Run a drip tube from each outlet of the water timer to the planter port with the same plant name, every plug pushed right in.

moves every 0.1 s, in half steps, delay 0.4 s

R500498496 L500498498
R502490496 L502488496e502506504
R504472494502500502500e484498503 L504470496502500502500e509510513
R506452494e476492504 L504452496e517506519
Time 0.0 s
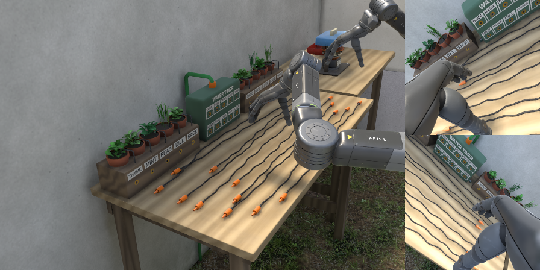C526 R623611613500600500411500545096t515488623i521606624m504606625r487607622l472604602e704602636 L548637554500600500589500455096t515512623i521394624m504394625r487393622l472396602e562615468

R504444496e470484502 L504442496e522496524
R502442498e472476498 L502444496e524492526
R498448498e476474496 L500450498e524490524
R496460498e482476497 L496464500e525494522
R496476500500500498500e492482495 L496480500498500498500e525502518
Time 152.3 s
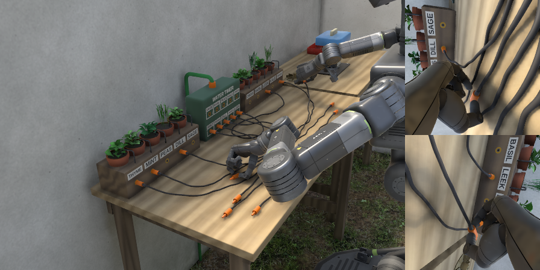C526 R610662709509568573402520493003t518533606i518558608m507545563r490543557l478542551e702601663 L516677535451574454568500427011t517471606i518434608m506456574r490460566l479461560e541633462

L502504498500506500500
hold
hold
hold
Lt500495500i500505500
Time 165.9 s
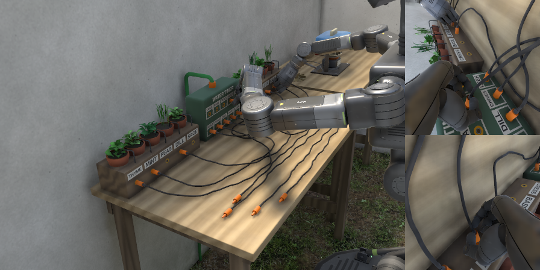C526 R582671717460569561453542422001t517535607i519558608m507544574r490540566l479539559e672604668 L526653635442574534442491419002t518466606i518441608m506457574r490460566l479461559e536620523

R494496500t501505497i502492496m500500498r500500498l500500498 L494500502t500498498i501504498
R488498501t501509494i502488493m500500497r500500497 L490502503t501494496i502507496m500500497r500500497l500500498
R484496503t501510494i502488493m500500497l501500497 L486500505t501490495i502511494
R480494505m500500497r500500497 L479500507t500490495i501511494m500500497r500500497l501500497
R473492508t500510495m500500497r500500497l501501497 L473498508m500500497r500500497
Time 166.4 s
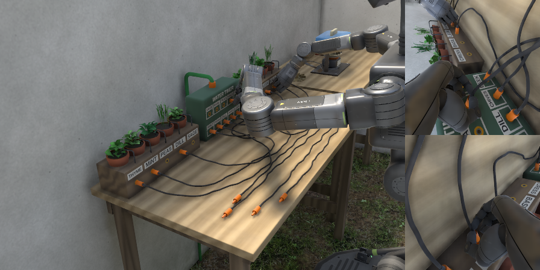C526 R582671717460569561453542422000t517536607i519555608m507544574r490540566l479539559e672604668 L526653635442574534442491419000t518464607i519445608m506457574r490460566l479461559e536620523

R471492512m500500497 L467498508m500500497r500500497l501500498
R471492514m500500497r500500497l500500498 L469500510m500500497r500500497l500500498
R471494514m500500497l500500498 L471502510i499509496m500500497r500500497l500500498
Rm500500497r500501497l500500498
L476498504m500500497r500499498l500499498
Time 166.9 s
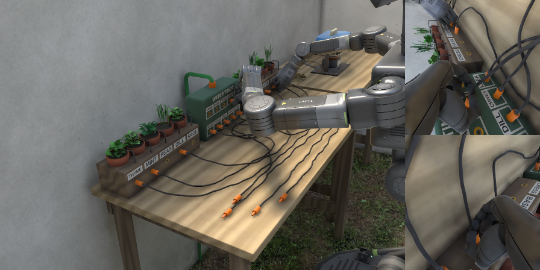C526 R581671717461569561453542422000t519536605i519553607m507544569r490540562l479539556e669605668 L525654636442574534442491419000t520463604i522447607m506457570r490460562l479461556e536620524

Rm500501498l500501499
hold
Rm500501498r500501499l500501499 Lm500499498r499499499l500499499
R481490509t500509497i502492496m499500500r500501500 L476496504t499493498i501507497m500499500
R488492503t499502500i500500499m500499504r500500503l501499503e500490500 L484496501t499499500i500500499m500500504r500500502l500500502
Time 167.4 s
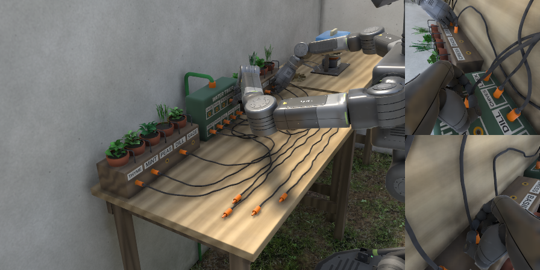C526 R579672718461569560454542422000t519536604i519553607m507544564r490541557l478540552e667606668 L524655636442574534441491420000t519463604i519447606m506456564r491459558l479460553e537621525

R496496500t498495502i498509501m500499509r500501505l500499504 L492496497t498506502i498491501m500502508r500501506l500501504
R505498492t497491503i496512501m500501508r500499507l500498506 L502496496t498509504i498489502m500501508l501502507
R507500492t497491504i497512502m500500506 L506498496t498510505i498489503l500501505
Rt496492503m500499504r500500502l501500504 L506498496t499505501i498490503m500499503r500500502l500501503
R508490495t497496500i499501500m500499502r500500502l501500502 L510488495t500501499i500497500r500500502
R513472489t500500499 L515468489i500501500r500500502
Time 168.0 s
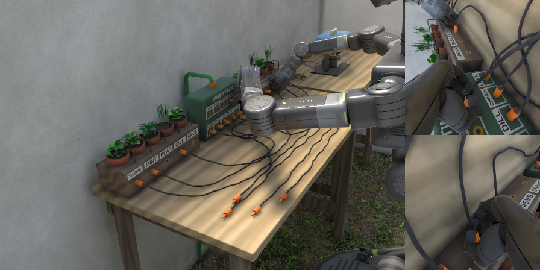C526 R579671718460569561453542422001t520535604i519557606m507544569r490541561l478540555e669604668 L524654636442574534442491419000t518465605i519443605m506457570r490460561l478460555e536620524

R517460485500502500500t501502499i500499500 L517454483m500500501r500500502
R519456485 L518450477500498500500
R521458481500508502500 L515460463500488500500
R526462478500516504500 L510472443502476500500
R530472472500526506500 L503490424502466500500
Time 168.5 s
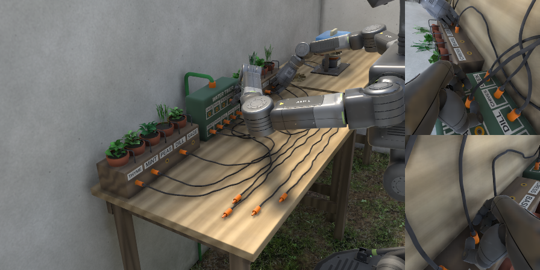C526 R581670717460569561453542422013t516526607i517566608m507543574r490540566l479539559e672603668 L525653636442574534442491419012t517472606i517433608m506457574r490460565l478461559e536620524

R530480472499532510500e551484494 L496502416502462500500
R528488472499534510500e543482493 L492510415502460500500
R526494472499536510500 L492512415502458500500
R524496474497534510500 L494510417502460500500
R526496474497536512500 L492510415502458500500e495508460
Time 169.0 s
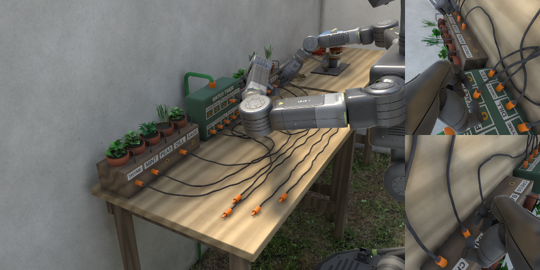C526 R588661712467568566442540429012t517528606i517566608m507543574r490540566l479539560e685598667 L528645622436573524457492410012t517472606i517434608m506457574r490460566l478461559e532618513

R526496474497536512500 L492510415502458500500
R526494474499536512500 L492512415502458500500
R526496474499534510500 L492512415502460500500
R526494476499534510500 L490510415502460500500
R526494476497536510500 L490510415500458500500
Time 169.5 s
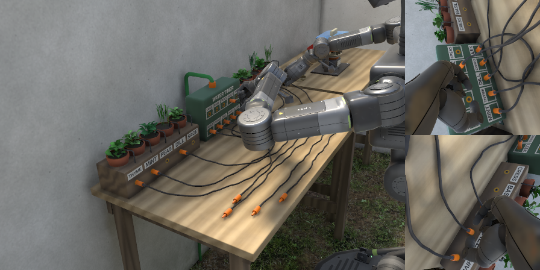C526 R594660707480566572422534447012t517528606i517566608m507543574r490540566l479539560e692597666 L526647603432573505487494401012t517472606i517434608m506457574r490460566l478461559e531621503

R526494476497536512500 L490510415500458500500
R524496476499536512500 L490512417502460500500
R524494476499536510500 L488512415502460502500e502504466
R526494476497536510500 L490512415502458502500
R526494476497536510500 L490510413500458500500
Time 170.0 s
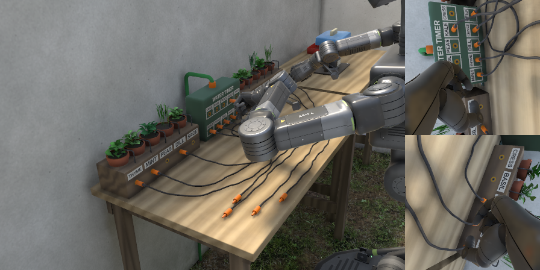C526 R602659700498567575406524476012t517528606i517566608m507543574r490540566l479539560e700600664 L524651579435573480526496404012t517472606i517434608m506457574r490460566l478461559e531625492

R528496476499534512500 L488512413502460500500
R528498472499534510500 L487514407502460500500
R530498472499534510500 L487516403502462500500
R530498472499536510500e490494503 L489518401500466500500
R532502470499536510500 L489522403500472500500
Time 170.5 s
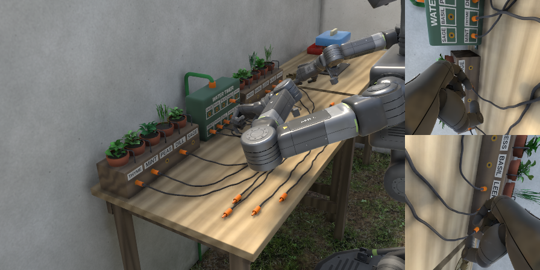C526 R609658695514568572401515505012t517528606i517566608m507543574r490540566l479539560e701601663 L521654557446574460558498419012t517472606i517434608m506457574r490460566l478461559e533627483

R534504468497534510500 L489524405500480500500
R540512467497534510500 L488526409500486500500e528482416
R547514463497534510500 L490526415500490500500e530472416
R549524459499530508500 L492528417e538472416
R551530459500520506500 L494528419e544470415
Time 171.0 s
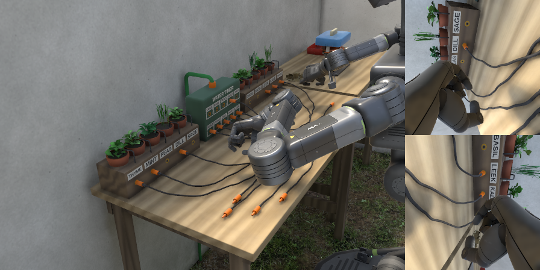C526 R616659689527571566405507532012t517528606i517566608m507543574r490540566l479539560e701601663 L519659535458574448578500437012t517472606i517434608m506457574r490460566l478461559e536627470

R547536461500512502500 L493526423
R540534467 L495522431
R528526478 L495516452
hold
R502502498 L498502496
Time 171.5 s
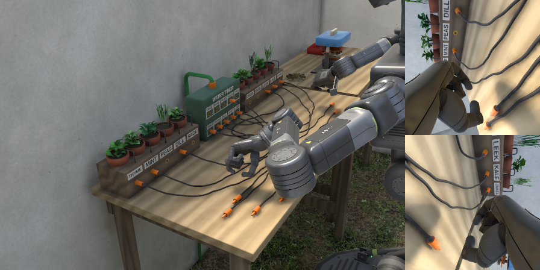C526 R628664679537574556416500555011t517528606i517566608m507543574r490540566l479539560e702603663 L517666514462574445582500443012t517472606i517434608m506457574r490460566l478461559e545621448

hold
hold
hold
hold
R500500500
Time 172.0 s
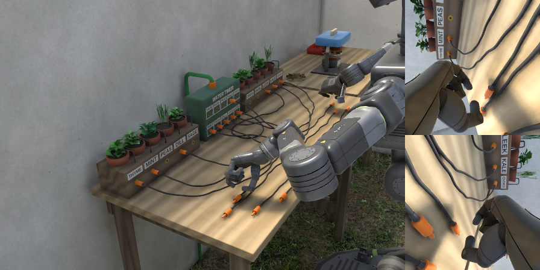C526 R634669674538574555418500557011t517528606i517566608m507543574r490540566l479539560e704605662 L516669503462574445582500443012t517472606i517434608m506457574r490460566l478461559e551616439

R498502502 L498500502
hold
hold
hold
R500504500 L500516502
R500512500 L500532502
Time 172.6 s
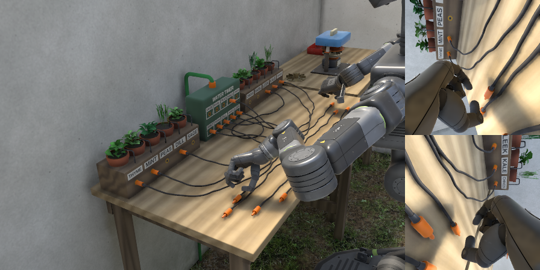C526 R634670675538574555417500557011t517528606i517566608m507543574r490540566l479539560e704605662 L516670504462574445582500443012t517472606i517434608m506457574r490460566l478461559e551616439

R500518500 L500540502
R500518500 L496530504
R502518500 L485518511
R502516500 L475506518
R500514500 L468500522
R498512500 L473498520
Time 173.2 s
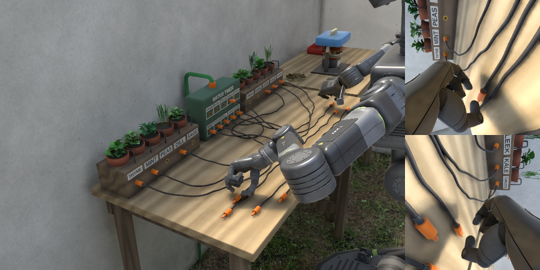C526 R634672675538574555417500556011t517528606i517566608m507543574r490540566l479539560e703605662 L516675504462574445582500443012t517472606i517434608m506457574r490460566l478461559e551619440

R500510500 L485498511
R500508500 L498500502
R500504498
hold
hold
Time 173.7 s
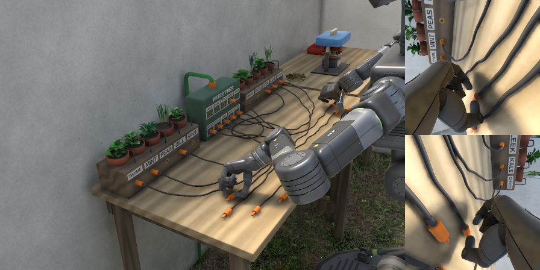C526 R634676675538574555418500557011t517528606i517566608m507543574r490540566l479539560e702606663 L510677508462574445582500443012t517472606i517434608m506457574r490460566l478461559e548622444

hold
R500502500 L502502500500508500500
R502504500 L504504498500514500500
R502506500 L506504496500520500500
R502506500 L506504496500524500500
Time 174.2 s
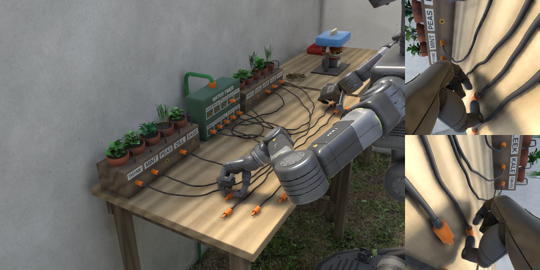C526 R634677675538574555417500556011t517528606i517566608m507543574r490540566l479539560e701606663 L510677508462574445582500443012t517472606i517434608m506457574r490460566l478461559e548622444

R500506500 L506504498500522500500
R500504502 L504504500500518500500
hold
L500502500
hold
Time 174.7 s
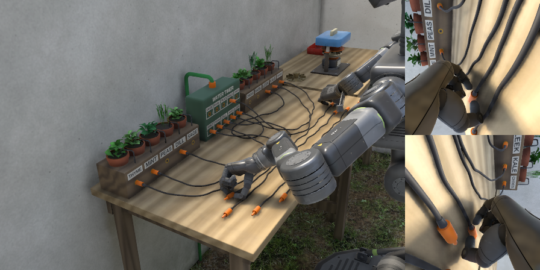C526 R634679675538574555418500557011t517528606i517566608m507543574r490540566l479539560e700607663 L511679508453574452572500430012t517472606i517434608m506457574r490460566l478461559e552618439

hold
Rt500501500 Li500501499
R500502500t500504500i500495500 Lt500496500i501505500
hold
Rt501504500i501495500 Li501505500
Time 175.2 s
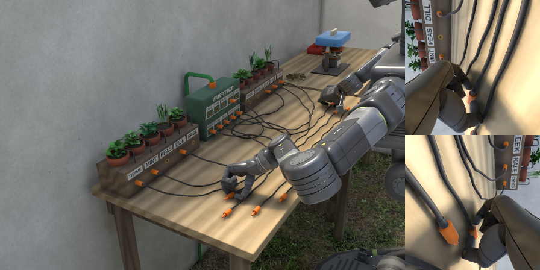C526 R634679675538574555417500556011t517528606i517565608m507543574r490540566l479539560e700607663 L511679508451574454569500427011t517472606i517434608m506457574r490460566l478461559e552617438

Ri501495500 Lt500497500i500505500
Rt500502500i500495500 Li500505500
Rt500502500i500495500 L500502498500500500500t500498500i500505500
Rt500499499i500499499 Lt500500499i500502499
Rt501503498i501496498m500500498r500500498l500501498 Lt501496497i501505497m500500498r500500498l501499499
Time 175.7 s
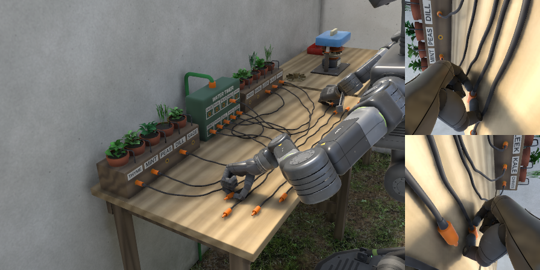C526 R634679675538574555417500556005t517532606i518561608m507543574r490540566l479539560e700607664 L511679508451574454569500427006t517468606i518439608m506457574r490460566l478461559e552617438

Rt501507496i501493496m500500497r500500497l500500497 Lt502492496i502509496m500500497r500500497l501500497
Rt501508496i501492496m500500497l501500497 Lt502491496i502509496m500500497r500500497l501500497
Rt501508497i502491496m500500497r500500497l501501497 Lt501491496m500500497r500500497l501500497
Rm500500497r500500497l501501498 Li501510495m500500497r500500497
Rm500500497r500500497l500500498 Lm500500497r500500497l500500498
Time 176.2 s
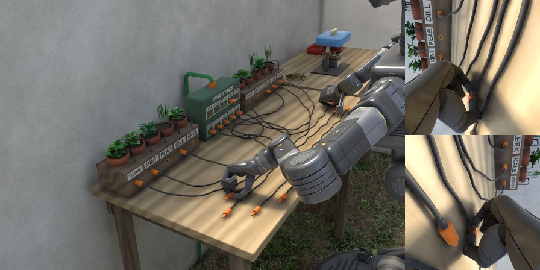C526 R634679675538574555418500557003t518533606i518559607m507543573r490540565l479539558e700607664 L511679508451574454569500427003t517467606i518441607m506457573r490460565l479461559e552617438

Rm500500497r500500497l500500498 Lm500500497r500500497l500500498
hold
Rt500509496i501490495m500500497r500501497l500501498 Lm500500497r500499497l500499498
hold
Lm500500497l500499498
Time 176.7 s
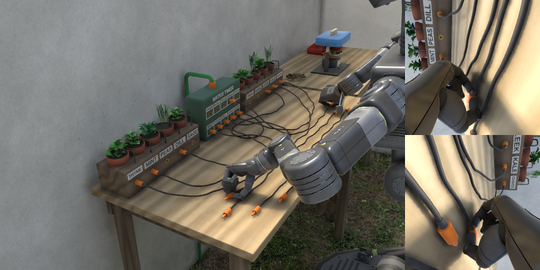C526 R634679675538574555418500557002t518534606i519559607m507544568r490540560l479540554e700607664 L511679508451574454569500427002t517466606i518442608m507457568r490460560l479461555e553617437

Rt501509496m500501498r499501499l500501499
Lm500499498r499499499l500499499
hold
R502500500r500502499 L500500500
R502490500 L500490500m500499500r500498499l500499500
R500476500 L498476500
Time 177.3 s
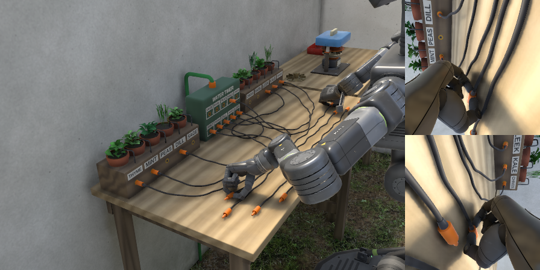C526 R634679675538574555417500556002t517534606i518559608m507544564r490542557l478541552e700607664 L511679508451574454569500427002t517466606i518442608m507456563r490459557l478459551e553617437

R496462502t501507497i502492496 L496460502500502500500t501492496i502509496
R490456501500496500500t500504498i501494497m500501499 L492456505498506500500t500495498i501506498
R472452504500486500500i501495498 L479460515496514500500t500496498i501505498
R450452504500476498500m500500501 L464466526494522500500
R429454507498468498500 L456474531494526498500m500500501r500500501
R421458508498462498500t501503498r500499501 L456482533494528498500i501505497
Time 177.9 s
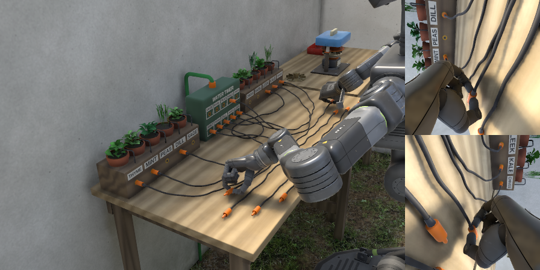C526 R633673675537574556417500556003t518534606i519558608m507545563r490543556l478542551e703606663 L510673509451574455567500426003t518466606i519442608m507455563r490457556l478458551e553615436

R417460508500460498500t501504498i501495497 L454484533492532497500t501494497i501506496
R417462504500460498500t501505498i501494497m500500499 L453484535492534499500t501493497i501507496m500500499
R416462498498460498500t500506497i501493496r500501499 L453482535492534499500t501492496i502508495r500500499
R414460494498460498500t500507497i501492496 L455484535492534497500t501491496i502509495e485492517
R415464486500460498500t501508496i502491495 L458484533492534497500t501490495i502510495
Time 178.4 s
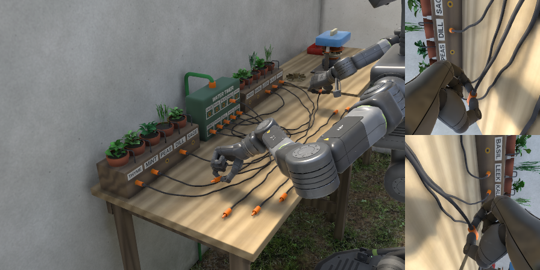C526 R618663677525574562406502534003t518534606i519558608m507545564r490543556l478542551e701604663 L501667515443573461552495415003t517467606i518442608m506455564r490457556l478458551e552614437

R413464482500460498500t501509496 L460484531492534497500
R414468474498460498500 L464486530492534497500
R414468468498460498500i501491495e447474508 L464484528492534499500
R413470460498460498500e439470506 L468486528492534499500
R411472452500460498500e432472503 L470488526492534499500
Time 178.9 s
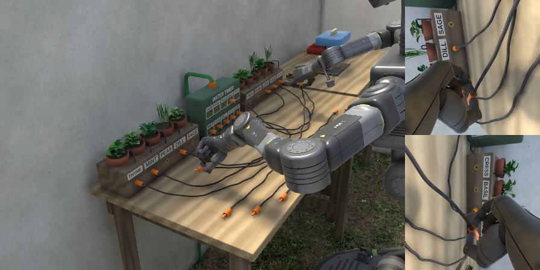C526 R596654675504574567400505501003t518534606i519558608m507545563r490543556l478542551e693600666 L489663525435571474525487404003t518466606i519442608m507455562r490457556l478458551e549612440

R410472443500460500500e430476501 L472486526492532499500
R412478438498462498500e424474497 L476488522492532499500t501491496i501509495
R416480434498464498500 L480488521492532497500t501492496i501508495
R417478430498464500500t501507496i502492495 L483486519494530500500t500495498i500505497
R423486426498468498500t501508496i502491495 L489494515492528499500t500496498
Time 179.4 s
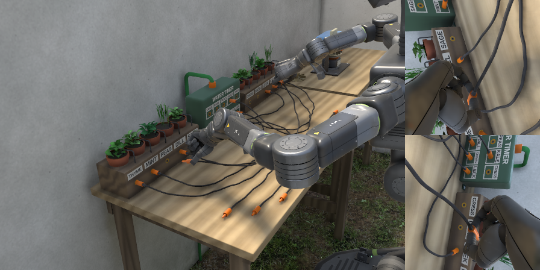C526 R572647666483575564406507467003t518534606i518558608m507545563r490543556l478542551e678594667 L480660532430571488496480402003t518466606i519442608m507455562r490457556l478458551e545612445

R423486422498468498500t500507497i501492496e419480480 L491492515494528500500m500500501
R426488417500470500500t500506497i501493496e419482476 L493492514494526498500
R430490417500470500500t500505498i501494497e422486472 L497494512494524498500
R432490415500472500500t500503498i501496497e420492468 L499494508494518500500
R434492419498474500500t500504498i501495497e422494464 L499496508496512500500
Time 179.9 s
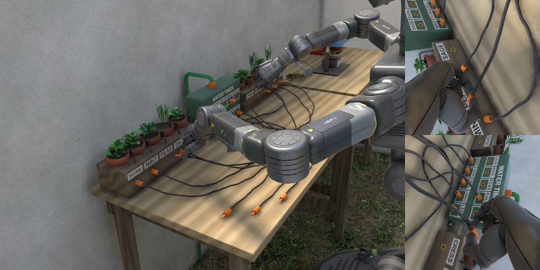C526 R550642648466576556420508440003t518534606i519558608m507545563r490543556l478542551e658588665 L475658538430571502471474408003t518467607i518442608m507455563r490457556l478458551e542612450

R435508431498476500500t500505498i501494497 L493512512496516500500
R437520449500480500500t500504498i501495497 L485522519494522500500
R448542474500486498500 L478540523494518500500
R458548497t500505498i501494497 L474546524496510500500
R469548512i501493496 L477548520
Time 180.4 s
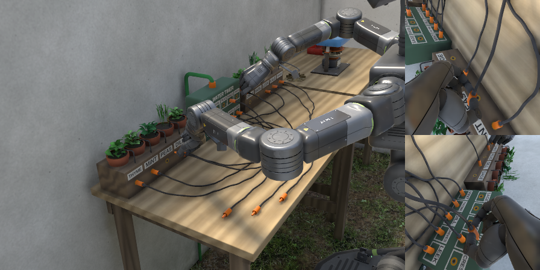C526 R532641627454577545438509422003t518534606i518558608m507545563r490543556l478542551e638585658 L474658541432573510456471415003t518467607i518442608m507455563r490457556l478458551e539612454

R479540515t501503499i501495498 L481540517
R491524509 L489522509
L498506504
R502498502500500502500t500504498m500500501
hold
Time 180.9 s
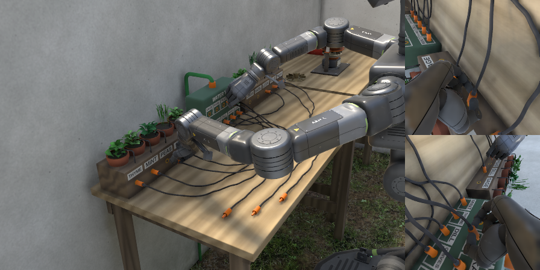C526 R519652623452577542444510418003t517534606i518558608m507545563r490543556l478542551e625592652 L468669546434574515447468421003t518467607i518442608m507455563r490457556l478458551e536617463

hold
hold
R504498500
R506496500 L504496502
hold
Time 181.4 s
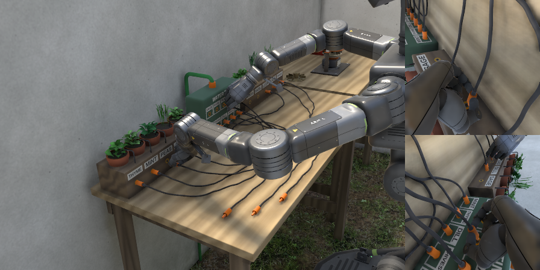C526 R518654624451577541444509418003t518534606i519558608m507545564r490543556l478542551e624595651 L467671547434573515447468421003t518467607i518442608m507455563r490457556l478458551e535618466

hold
L504496500
hold
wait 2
R502498502496500494500 L500494502500506500500
R500498504491498487500e487500491 L498494504498508498500
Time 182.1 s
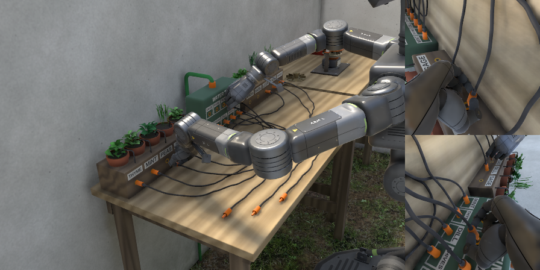C526 R519654624451577541444509418003t518534606i519558608m507545564r490543556l478542551e625595652 L467671547434573515447468421003t518467607i518442608m507455563r490457556l478458551e535618466

R498498504489498485500 L496494506498508498500
R498498504491498487500 L495496508498506498500
R496496504 L496494506
R496496506498500498500 L496496506
R496496506 L496496506
R496496506 L496496506
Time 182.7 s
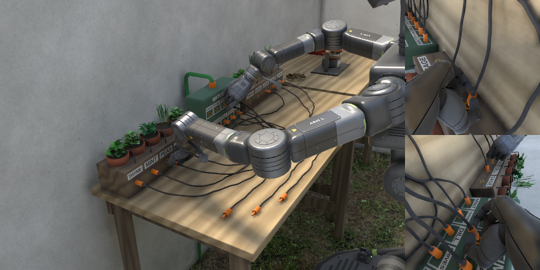C526 R518654624456582537445509417003t518534606i519558608m507545564r490543556l478542551e623595651 L466671548435574517443468424003t518467607i518442608m506455563r490457556l478458551e534619467

R498498504500500500500 Lt500495497r500500501
Ri501495497r500500501 Lt500494497i501506497
R500498504t500505498i501494496 Lt500493497i502507497
Rt500506498i501493496m500500499r499500500 Li502508496m500500499r500500499
Rt500507497 Lt500491496i502509495
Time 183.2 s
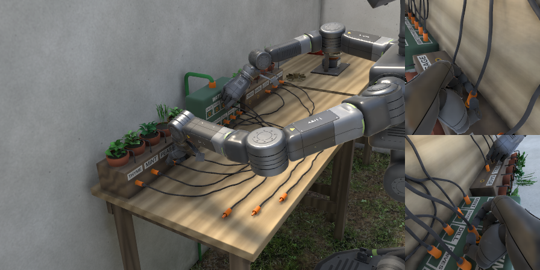C526 R517654625459584535446509416003t518534606i519558608m507545564r490543556l478542551e621597649 L465670549436575518442468425003t518467606i518442608m507455563r490457556l478458551e534619470

Rt500508497i501492496 Lt500490495
Rt500509496i501491495 Li501510495
Ri502491495
hold
hold
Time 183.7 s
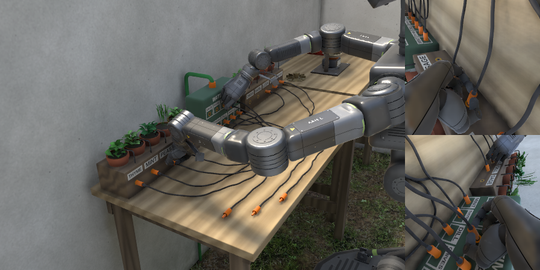C526 R517654625459584535446509416003t518534606i519558608m507545563r490543556l478542551e621597649 L465670549436575518442468425003t518466606i520442608m507455563r490457556l478458551e534619470

hold
hold
hold
hold
Rt500511494i501489493 Lt501488494i501512493m500500501
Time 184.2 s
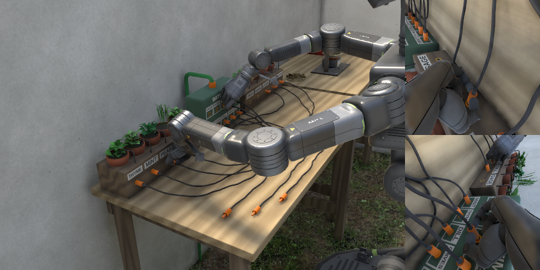C526 R517654625459584535446509416003t518534606i519558608m507545563r489543556l478542551e621597649 L465670549436575518442468425003t518466606i520442608m507455562r490457556l478458551e534619470

Rt502518490i503483488m500500501 L500496504t502481489i503518488r500500501l501501501
R500498504t502522487i504479485 L498496504t503477485i505521484
R498496506500500502500t502523486i505479485 Lt502476485i505522484r499500500
R497496508505498508500m500500499 L494496504502502502500l500500499
R493496510511496517500i505478484 L491494507504504504500m500500499r500499499
R491496513513496521500 L489494509504506506500
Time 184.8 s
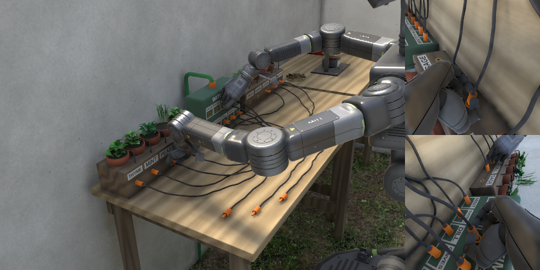C526 R516654625459584535446509416002t519534606i518558608m507545563r489543556l478542551e621597649 L465670549436575518442468425003t519466606i518442608m507455563r490457557l478459552e534619470

R489494517511496519500 L489494511504504504500
R491494517507498513500 L489496509
R495494514 L493494508502502502500
R497494510 L496494504
R499494508 L500496502
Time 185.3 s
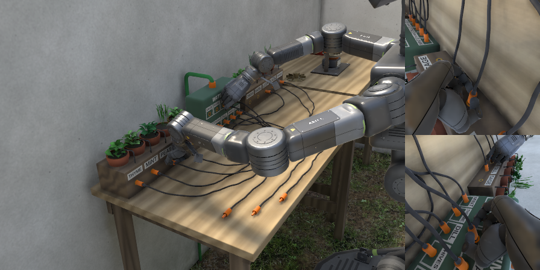C526 R515654626449576539448509415002t521534607i518558608m507545563r489543556l478542551e623597651 L464670550435573521440468426003t519466607i519442608m507455562r490457556l478459551e533620471

L500496502
hold
hold
Rt499512493i503488493 Lt500487493i502513493
Rt500500499i500499500 Lt500501500i500501500
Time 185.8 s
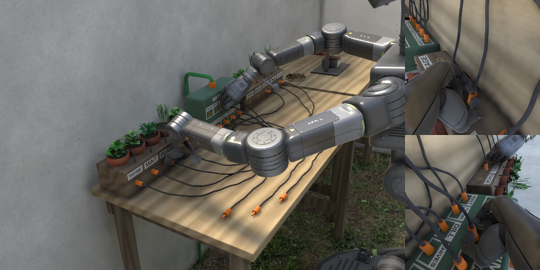C526 R515654626447575540448509415002t521535607i518558608m507545563r489543556l478542551e623597651 L463670550435572523440469427002t520466607i519442608m507455562r490457556l478459551e533620471

Rt499499500i497501500 Li499499500
Rt500498500i494502500 Lt499502500i499498500
Rt500498501i498502500 Lt499502500i499497500
Rt500497501i499503500 Lt500503501i500497500
R502498502500500500500t500496500i500503499 Lt500504500i500496500m500500501
